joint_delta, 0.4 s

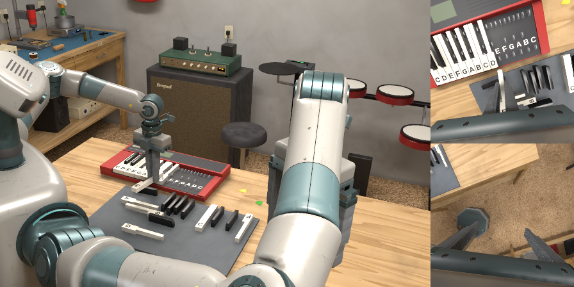R joints 165 72 -128 110 -58 115 -142, 387 -479 1272, 0 0 -100, 0 -100 0, 128. L joints 104 53 -114 103 -84 76 65, 593 339 942, -1 -1 -100, 30 -95 0, 11. Torso joints 709. Base. Camera -162 -900 1776, 57 69 -44, 78 -63 2

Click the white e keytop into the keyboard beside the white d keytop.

L462413514242548506404489 B500500500
